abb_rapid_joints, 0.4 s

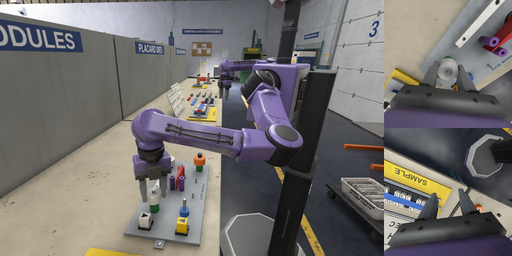R joints 111 60 73 114 -47 -105 21, 459 -240 1032, 0 0 -100, -90 43 0, 50. L joints 123 135 72 101 26 124 -107, 188 672 931, 1 0 -100, -52 -85 -1, 44. Torso joints 785. Base. Camera -171 977 1307, 56 -75 -35, -80 -60 2
T_ROB_R: MoveAbsJ [111.3,60.5,72.6,114.0,-46.7,-105.4,20.7], vmax, fine, tool0;
T_ROB_R: g_MoveTo 50.1;
T_ROB_L: MoveAbsJ [123.0,134.8,71.7,100.8,25.7,123.7,-106.8], vmax, fine, tool0;
T_ROB_L: g_MoveTo 44.0;
Set_torso [784.8];
Set_base [0.0,0.0,0.0];

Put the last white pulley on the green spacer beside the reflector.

T_ROB_R: MoveAbsJ [111.4,60.3,72.6,113.9,-46.6,-105.4,20.8], vmax, fine, tool0;
T_ROB_L: MoveAbsJ [123.9,135.3,70.7,100.6,25.2,123.0,-106.8], vmax, fine, tool0;
T_ROB_L: g_MoveTo 34.0;
